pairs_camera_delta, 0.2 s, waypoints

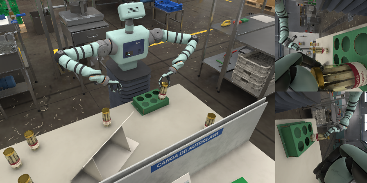R -123 11 1387, 42 89 20, 78 -46 43, 0, tips 17 37 67, 15 40 105, 5 37 63. L 206 -43 1564, -3 100 -5, 98 4 22, 48, tips 13 -12 104, 18 -73 108, 4 -72 106. Base. Camera 1088, 0 -79 -61

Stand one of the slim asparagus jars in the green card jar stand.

R: position x=+0 y=+0 z=+0 thumb thumb_x=+0 thumb_y=+1 thumb_z=+0 index index_x=+0 index_y=-1 index_z=-1 middle middle_x=+0 middle_y=+0 middle_z=+0 | L: position x=-10 y=+16 z=+5 rotation rx=+3.1 ry=+2.5 rz=-3.2 grip=-15 thumb thumb_x=-1 thumb_y=-25 thumb_z=-6 index index_x=-1 index_y=+8 index_z=+0 middle middle_x=+0 middle_y=+16 middle_z=-3 | base forward=+0 left=+0 turn_left=+0.0
